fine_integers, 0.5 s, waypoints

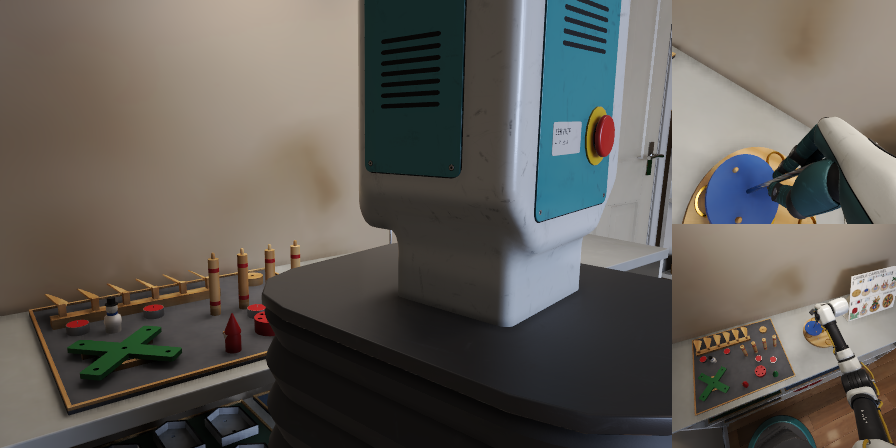R 536 -550 962, 0 -2 -100, 94 -34 0, 0, tips 15 34 124, 17 50 125, 6 44 65, -10 43 58, -22 41 53. Base. Camera -263 427 1205, 70 -69 -20, -71 -71 0
53628,-54996,96181,25623,17922,-216,0,1515,3443,12447,1684,4987,12512,646,4415,6481,-1029,4251,5766,-2210,4136,5270,0,0,0

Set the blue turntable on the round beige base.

50276,-60371,95412,25577,18034,-202,0,1706,4445,12146,1778,4415,12320,643,4477,6535,-1041,4242,5814,-2110,4136,5170,-6,-6,0
